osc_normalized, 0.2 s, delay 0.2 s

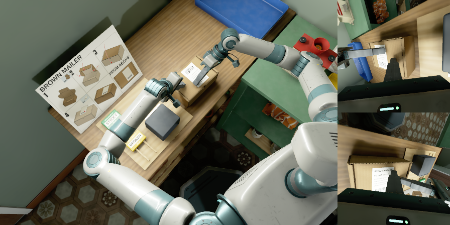R 574 -163 943, 1 55 -83, -17 82 54, 0. L 602 -100 944, 12 -64 -76, -12 75 -65, 0. Base. Camera 187 300 2069, 28 -22 -93, -60 -80 1

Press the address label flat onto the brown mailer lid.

[0.019, -0.152, 0.006, -0.002, 0.003, 0.019, 1.00, -0.090, -0.185, 0.002, 0.000, 0.000, 0.000, 0.99, 0.000, 0.000, 0.000]
